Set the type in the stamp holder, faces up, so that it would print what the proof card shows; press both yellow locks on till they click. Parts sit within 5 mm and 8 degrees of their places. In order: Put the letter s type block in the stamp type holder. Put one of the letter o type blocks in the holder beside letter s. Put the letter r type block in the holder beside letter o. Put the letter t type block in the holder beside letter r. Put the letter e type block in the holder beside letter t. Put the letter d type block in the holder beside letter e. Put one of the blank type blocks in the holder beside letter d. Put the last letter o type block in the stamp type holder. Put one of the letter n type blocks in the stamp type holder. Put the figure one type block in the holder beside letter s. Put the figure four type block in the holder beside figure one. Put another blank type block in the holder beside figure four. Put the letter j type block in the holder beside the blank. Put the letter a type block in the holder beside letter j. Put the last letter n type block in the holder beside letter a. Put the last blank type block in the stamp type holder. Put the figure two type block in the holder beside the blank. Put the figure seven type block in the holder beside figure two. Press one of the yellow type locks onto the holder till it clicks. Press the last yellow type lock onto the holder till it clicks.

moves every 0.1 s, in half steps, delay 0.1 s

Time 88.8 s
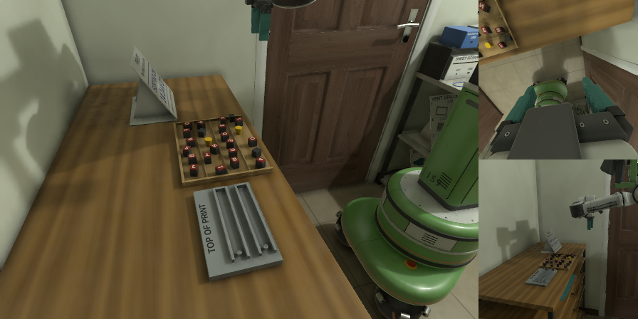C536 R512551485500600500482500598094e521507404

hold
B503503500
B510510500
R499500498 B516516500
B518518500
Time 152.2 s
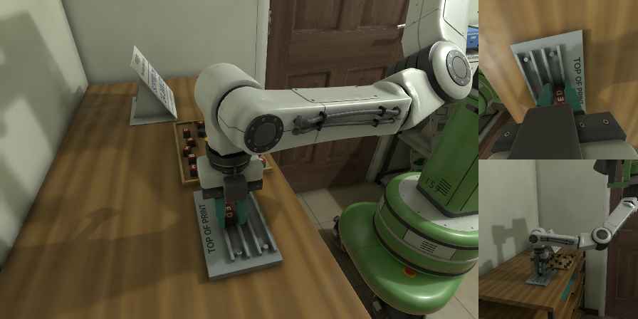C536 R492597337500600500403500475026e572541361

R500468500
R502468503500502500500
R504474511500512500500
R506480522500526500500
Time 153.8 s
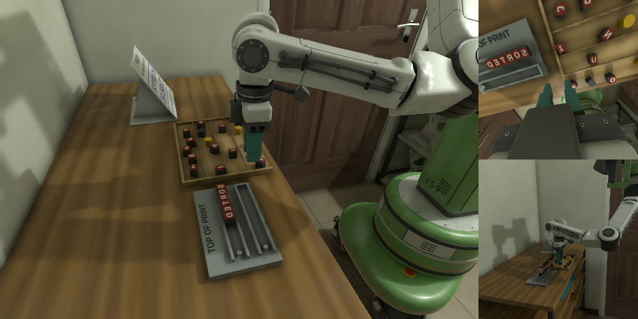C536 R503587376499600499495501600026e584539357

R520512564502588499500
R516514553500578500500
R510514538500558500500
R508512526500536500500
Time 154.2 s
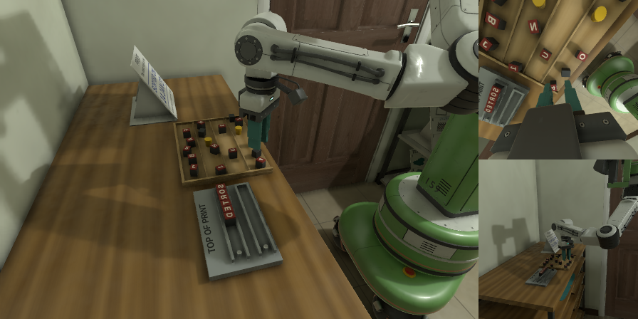C536 R507590390499600500557501582026e583536355

R503506514500518500500
hold
hold
hold
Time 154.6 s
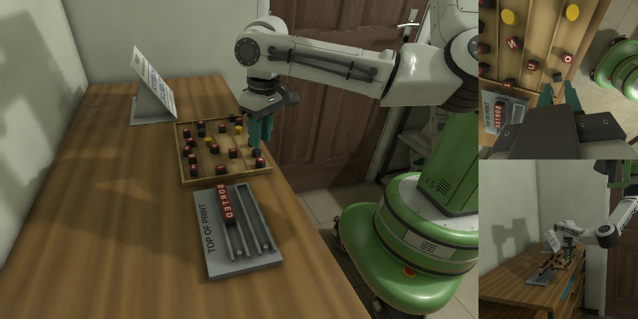C536 R508592393500600500571501571026e582535355

hold
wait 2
R501516497
R501532497
R502534499
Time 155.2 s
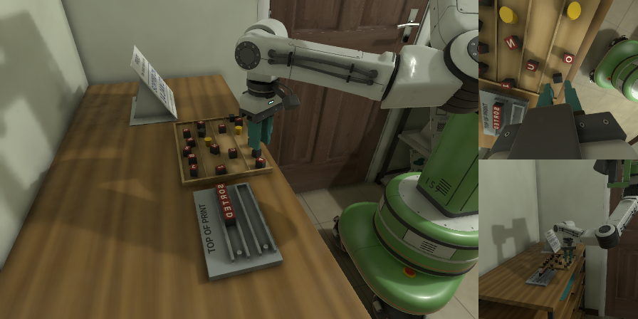C536 R508594393500600500570500571026e582536355

R501528502
R500516500
hold
hold
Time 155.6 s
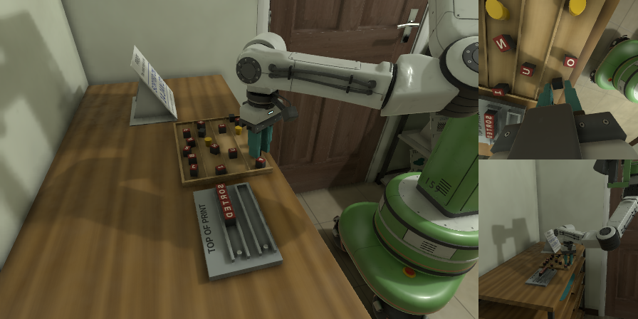C536 R508599393500600500570500571026e583538356

R500498500500500500474
hold
R500500500
hold
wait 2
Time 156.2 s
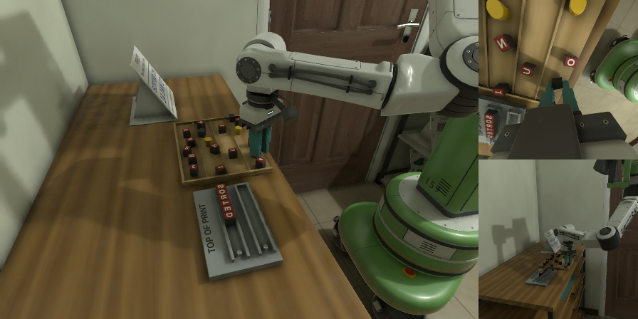C536 R508599393500600500570500571019e583538356

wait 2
R500488500
R500472500
R500462500
R501458502e493478488
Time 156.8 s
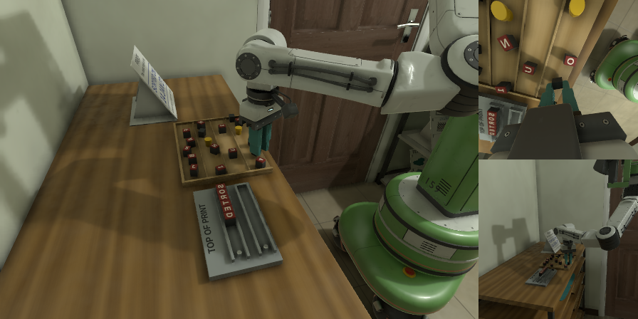C536 R508596393500600500570500571019e583537356

R500462500
R499468494
R497476483500504500500
R492482470501508502500
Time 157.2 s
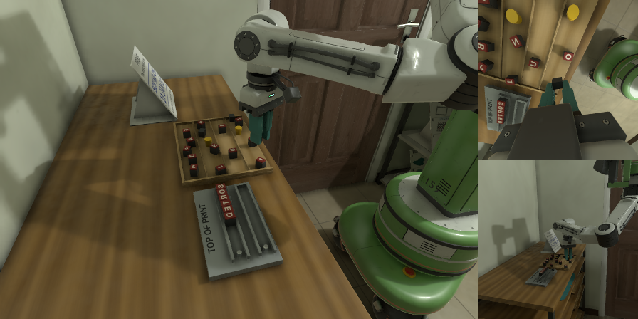C536 R508588392500600500570500571019e581533353

R487488448500514504500
R481494426498518505500
R477498407497524506500
R472500394496526509500
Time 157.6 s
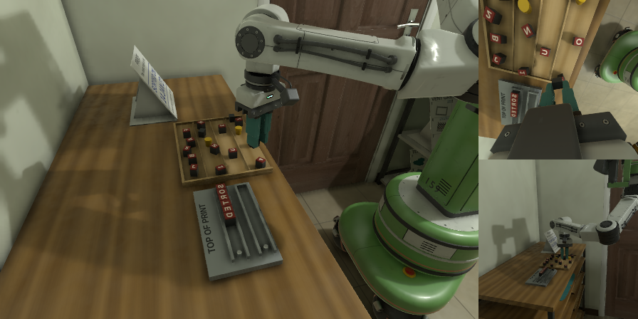C536 R506586382497600500577502564019e584529351

R471500388496526509500
R473500387495528507500e507470484
R473502387495528507500
R472504390495526507500
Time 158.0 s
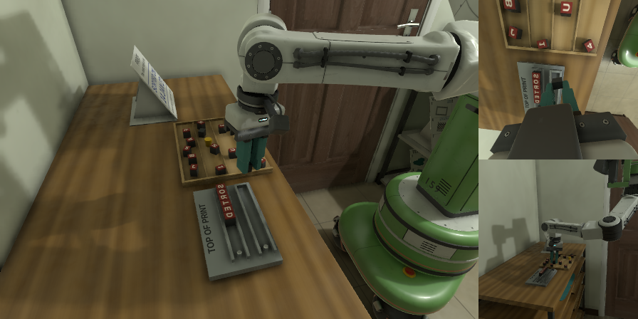C536 R500586358492600498588508547019e587524347

R475508404495524507500
R480512420495522507500
R485512442494518506500
R490512462496512505500
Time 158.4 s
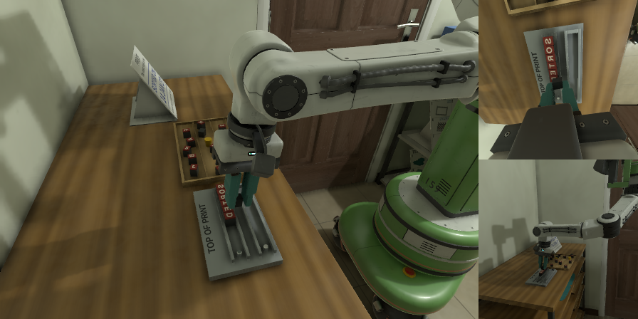C536 R495588337486599497594514530019e585521347

hold
R498502497
hold
hold
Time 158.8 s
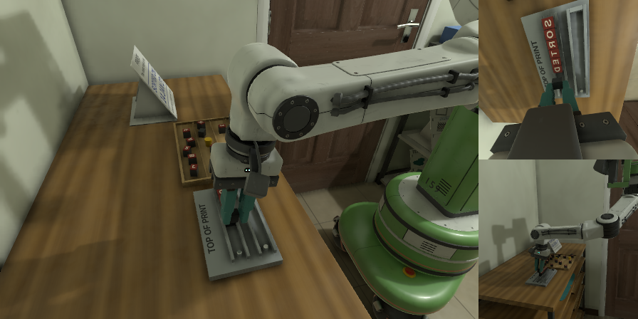C536 R494589331484599496596516525019e584522347

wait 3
R501518502499500498504
R501534502
R501532502e496508505
R501516502
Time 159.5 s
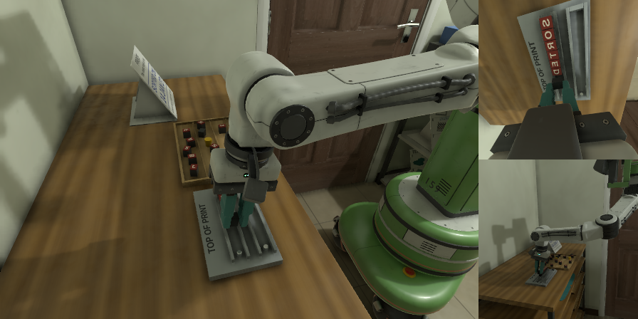C536 R494593332485599496596515525019e583523348

R504504500
R507502501
R505502502502500499500
hold
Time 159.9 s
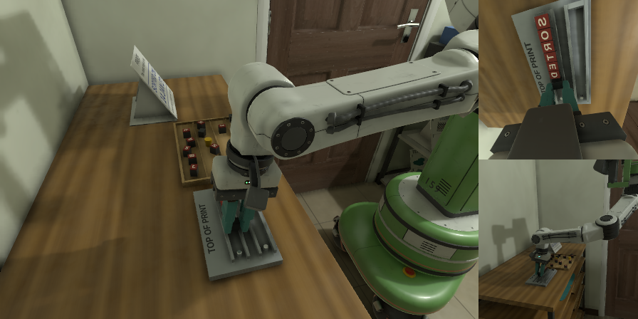C536 R494595332484599496596516525019e584524348

R502506503501500490500
R502508503505500484500
R498510505506500478500
R498510505506500478500
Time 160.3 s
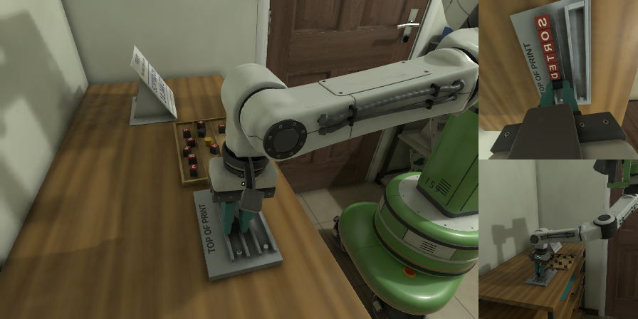C536 R494596332490599497596511525019e580523348

R498506505
R499502503500500496500
hold
hold
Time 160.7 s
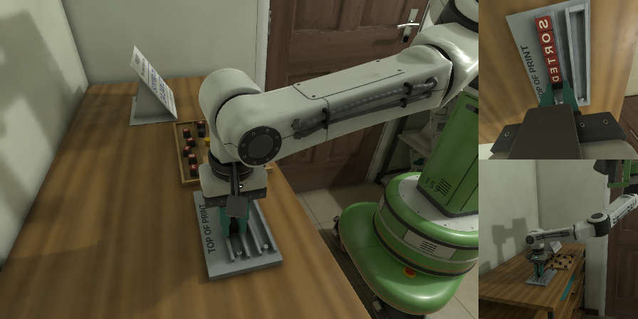C536 R493597333500600500597501525019e573522350

R500500500502500499510
R502500499502500499507
R500500500500500500500
hold
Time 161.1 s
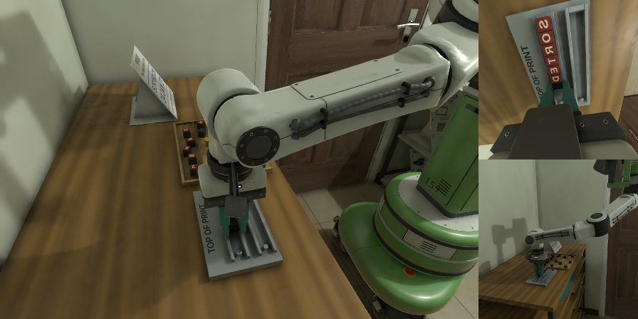C536 R493597333500600500597500525019e572521350

hold
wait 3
R503498501
hold
R500498500
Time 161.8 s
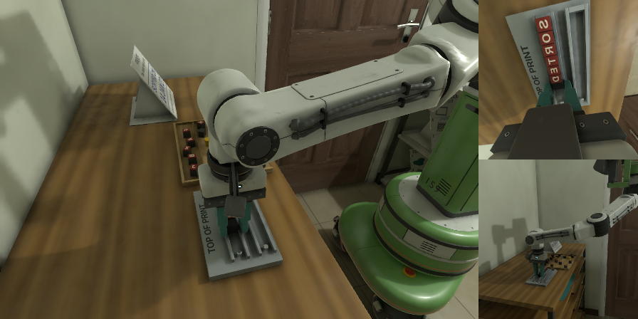C536 R493597333500600500597500525026e572521350

hold
R500498500
R500496500
R500488500
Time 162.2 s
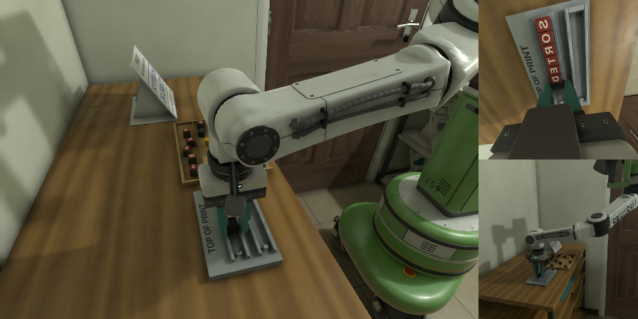C536 R493597333500600500597500525026e572521350

R500478500
R501470502
R500468504
R501472511
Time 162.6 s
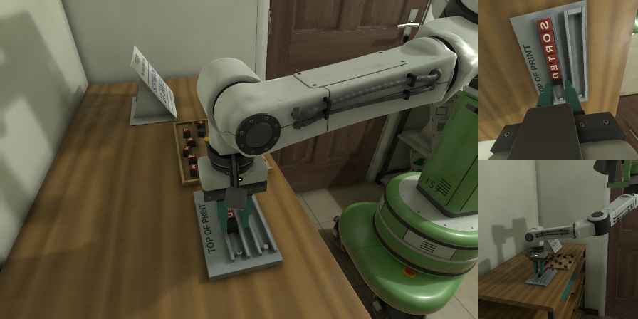C536 R493593333500600500597500525026e573520349

R506478522
R509482541500498500500
R511488560500496500500e518500495
R514494582500494500500e519504496
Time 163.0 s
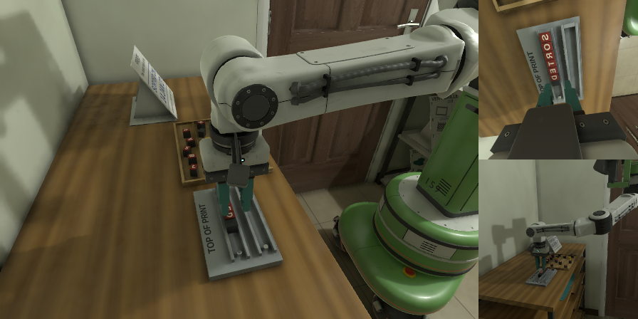C536 R494588338500600500597500526026e576519347

R519496598500494500500e516512500
R522498607502494499500e514518504
R522500612502494499500e504520507
R520502613500494500500
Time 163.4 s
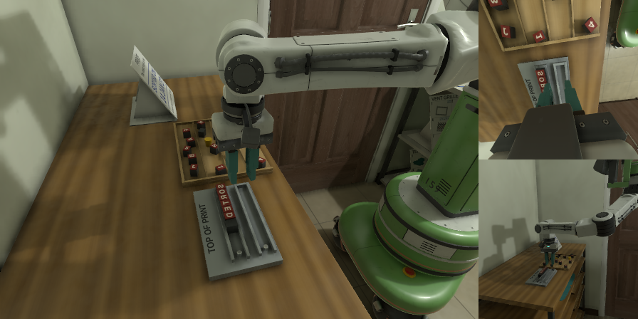C536 R498587358500600500595500530026e580521347

R521500610500494500500
R521502610502494499500
R521506610502494499500
R517510603500494500500
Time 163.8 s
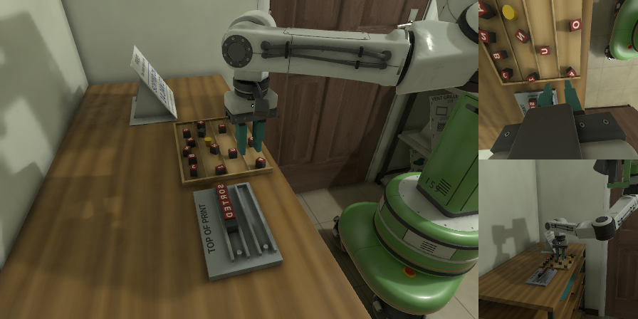C536 R502587382500600500594500534026e578526350

R516514590e474522519
R513516568502496499500e478516517
R510512545e486514515
R506508527
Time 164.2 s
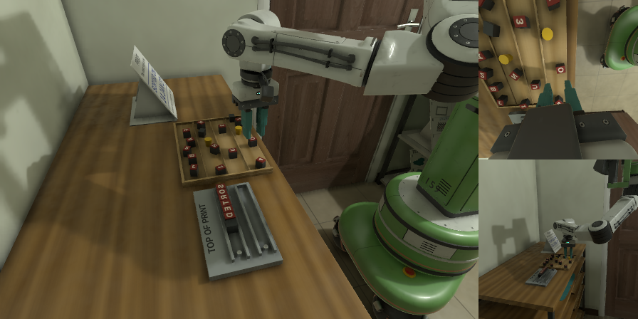C536 R505590401500600500593500538026e573531354

R502504512
hold
hold
hold
hold
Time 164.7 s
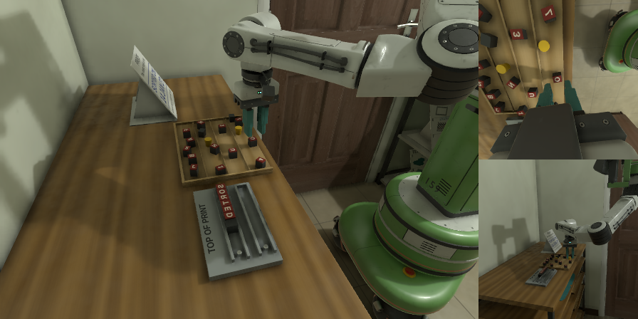C536 R506592405500600500592500538026e573533355

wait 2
R500516500
R500532500
R500536500
R500528500
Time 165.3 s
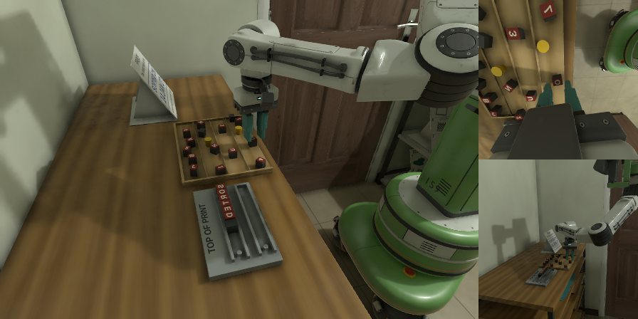C536 R506596405500600500592500538026e573534356

R500516500
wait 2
R500498500500500500474
R500500500
hold
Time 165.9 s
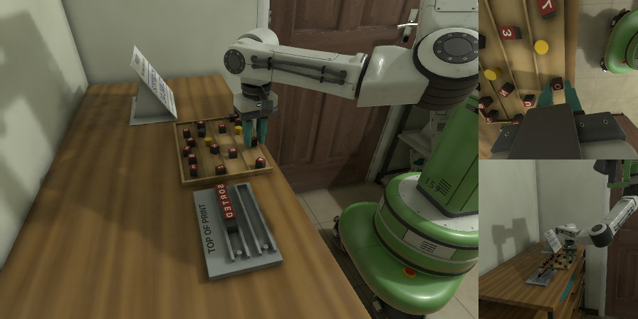C536 R506599405500600500592500538026e574536357

hold
hold
hold
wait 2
R500486500
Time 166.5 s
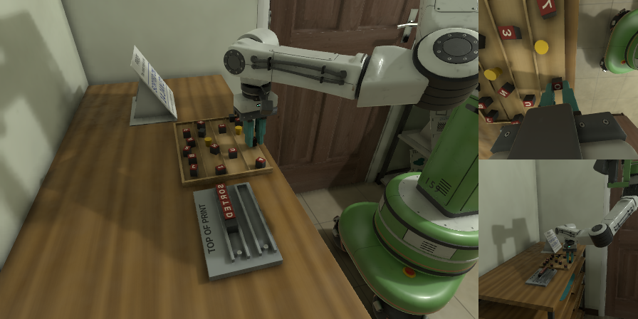C536 R506599404500600500592500538019e574536357

R500472500
R500462500
R503458501
R502462499
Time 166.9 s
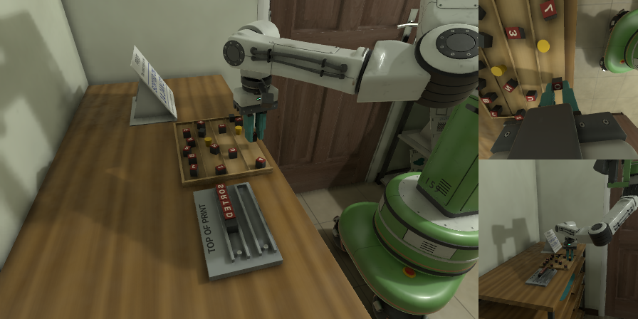C536 R506594404500600500592500538019e573534356

R499468494
R497474483498500501500
R496480468498502501500
R492490445499504503500
